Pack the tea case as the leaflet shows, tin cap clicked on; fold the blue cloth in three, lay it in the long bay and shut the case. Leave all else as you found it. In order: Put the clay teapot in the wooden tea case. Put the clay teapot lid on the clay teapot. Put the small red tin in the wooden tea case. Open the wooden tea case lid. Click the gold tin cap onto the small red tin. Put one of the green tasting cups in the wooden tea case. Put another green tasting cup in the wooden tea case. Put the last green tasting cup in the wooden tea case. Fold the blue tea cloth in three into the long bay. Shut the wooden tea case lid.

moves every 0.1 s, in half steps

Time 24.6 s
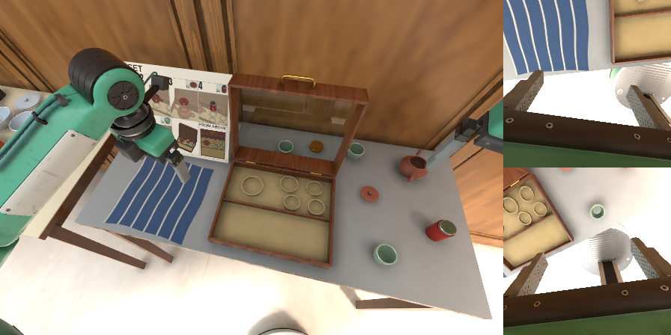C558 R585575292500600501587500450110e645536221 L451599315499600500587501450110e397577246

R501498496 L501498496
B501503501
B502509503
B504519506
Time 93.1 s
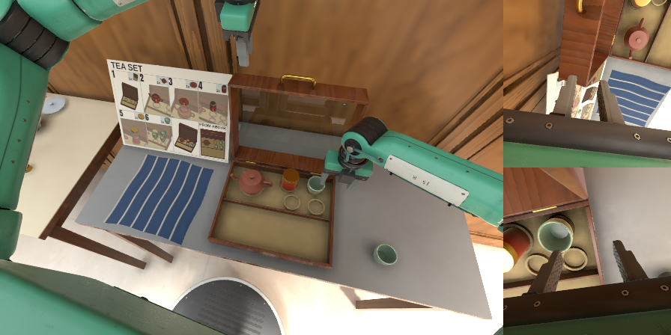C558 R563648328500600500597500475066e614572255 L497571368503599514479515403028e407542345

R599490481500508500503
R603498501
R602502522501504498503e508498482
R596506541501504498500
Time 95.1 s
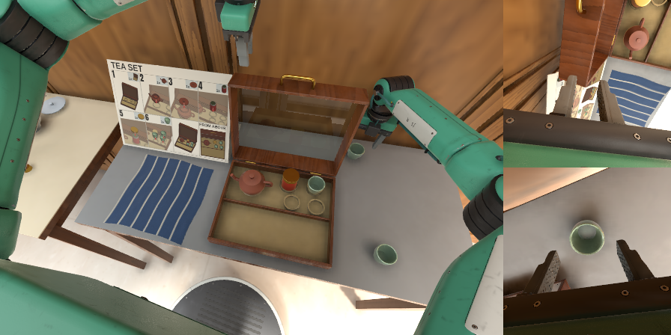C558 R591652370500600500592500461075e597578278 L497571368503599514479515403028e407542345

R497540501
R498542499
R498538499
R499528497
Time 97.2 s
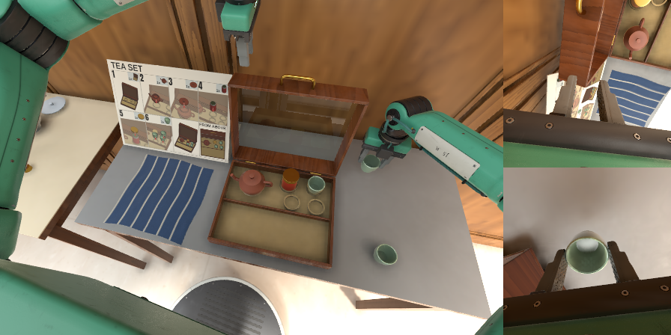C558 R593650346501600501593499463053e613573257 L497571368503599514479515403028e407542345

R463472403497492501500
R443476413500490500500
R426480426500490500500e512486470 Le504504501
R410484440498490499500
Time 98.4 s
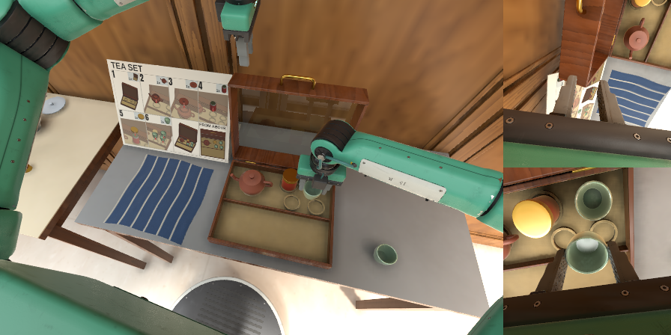C558 R540645324501600500597499477053e608569265 L497571368503599514479515403028e407542345

R437502506500498500500
R465500505
R485498501
hold
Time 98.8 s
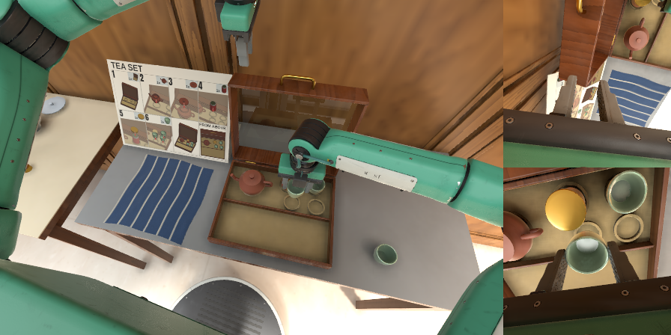C558 R530646326501600500597499478053e603571271 L497571368503599514479515403028e407542345

hold
hold
hold
R499506496
R498516493
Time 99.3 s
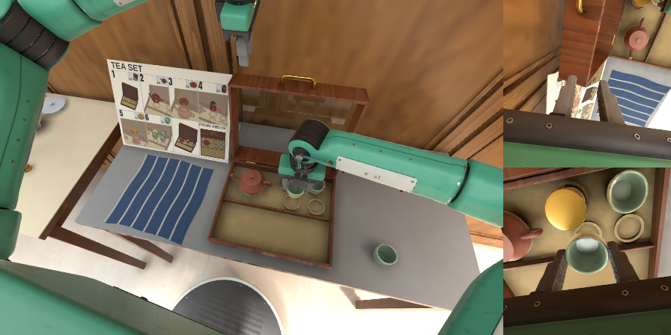C558 R530647325501600500597499478053e603571271 L497571368503599514479515403028e407542345

R498530489
R496540486
R498546487
R498542493
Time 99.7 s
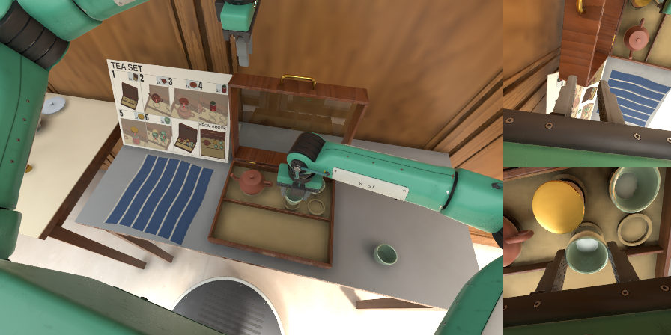C558 R530655323501600500597499478053e603575271 L497571368503599514479515403028e407542345

R497534495
R499522497
R499514497
R498508499500500500510
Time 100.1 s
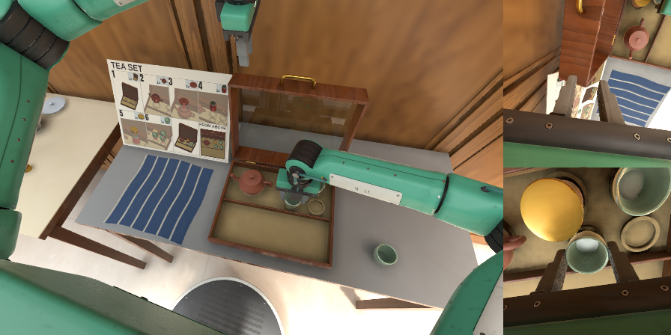C558 R530660323501600500597499478053e603578271 L497571368503599514479515403028e407542345

R498504499500500500506
hold
hold
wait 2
R501486498
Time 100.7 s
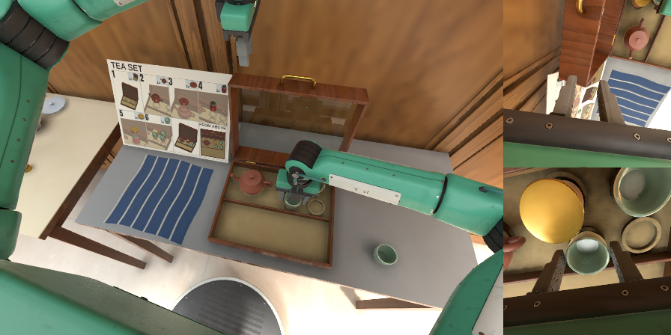C558 R530661323501600500597499478059e602579272 L497571368503599514479515403028e407542345

R501470496
R512452489500502500500
R525444481500502500504
R548452465500504500500e538468451
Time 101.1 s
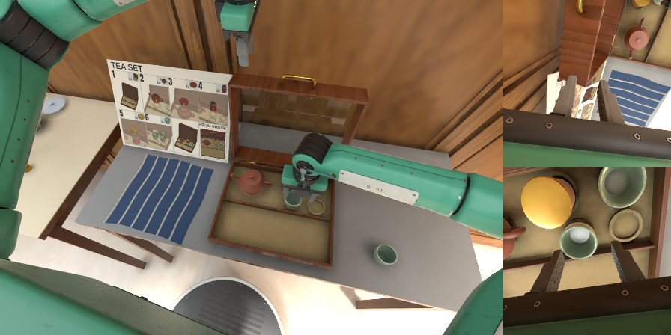C558 R534651321501600500597499477063e605574268 L497571368503599514479515403028e407542345

R565468452500506500505
R581486443500508500500
R586496440500506500503
R586500438500506500500
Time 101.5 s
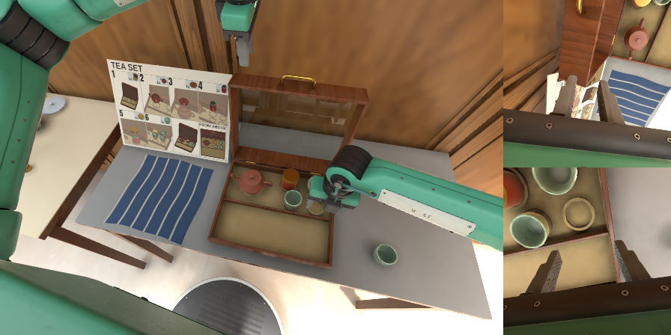C558 R551649309500600500596500472070e616571250 L497571368503599514479515403028e407542345

R586500438500508500503
R586500438500508500500e536496394
R586500438500508500500e528494393
R586500440500508500500
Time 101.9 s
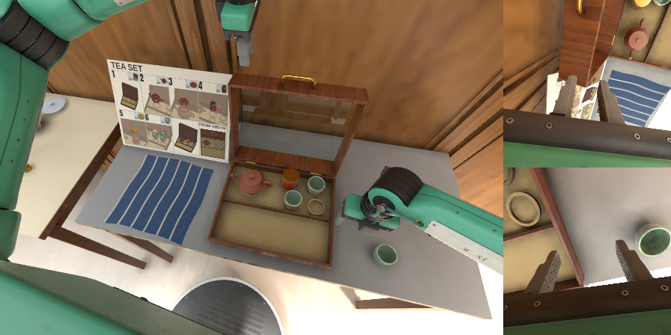C558 R569649296500600501594501467073e624571227 L497571368503599514479515403028e407542345

R586502438498508499500
R584502440498506499500
R576500445500506500503
R558498459500506500500
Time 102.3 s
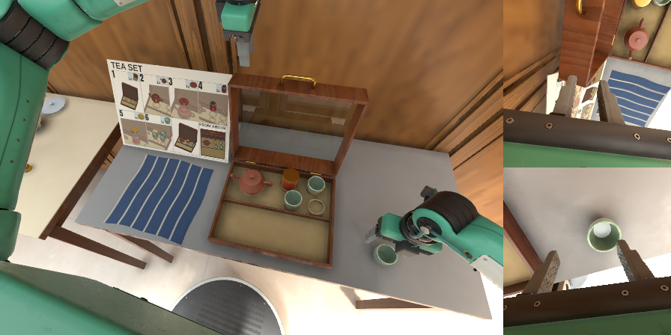C558 R586650284499600501593501462076e625571204 L497571368503599514479515403028e407542345

R536498474
R517498489
L496500501498500499500
L496498499
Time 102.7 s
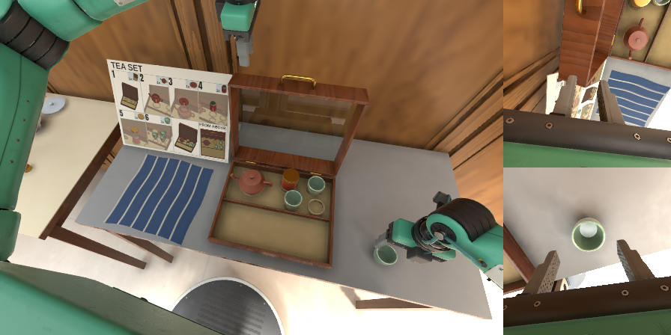C558 R590650282499600500592501461076e625572198 L497572368503599514479514403028e407542345

hold
hold
hold
hold
R498506499
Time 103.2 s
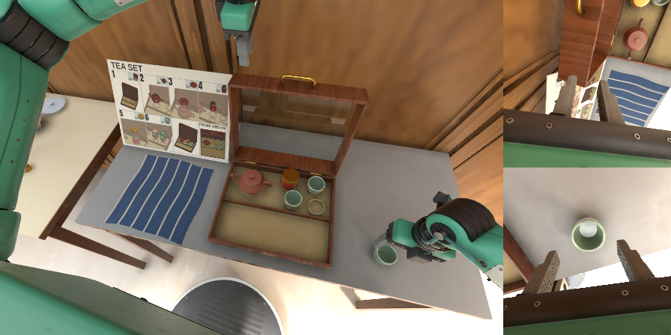C558 R590650282499600500592501461076e625572198 L497571368503599514479514403028e407542345

R501518498501500498500
R501534498
R501544498
R500544500
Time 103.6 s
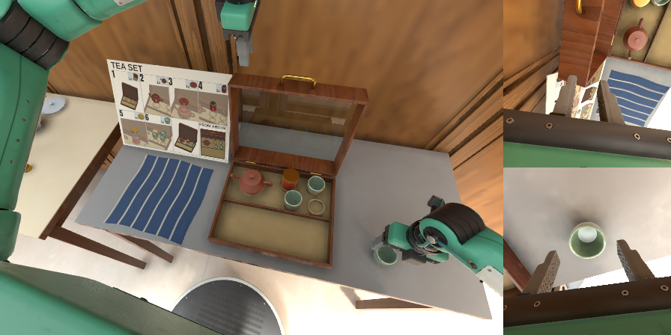C558 R590656282500600500592500461076e625573199 L497571368503599514479514403028e407542345

R500540500
R498528499
R498518499
R498506499
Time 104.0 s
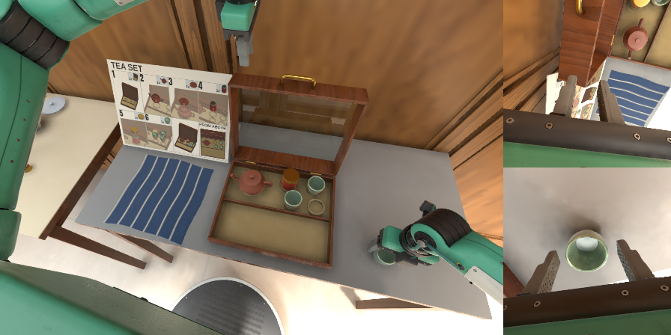C558 R591663282500600500592500461076e625574202 L497571368503599514479514403028e407542345

hold
hold
R497498497498500499473
hold
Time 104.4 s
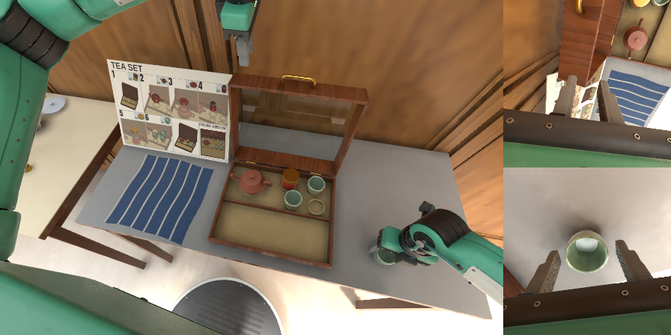C558 R590663282500600500592500461061e625575202 L497571368503599514479514403028e407542345

R498498499
hold
hold
R496498499502500501496
R496490501
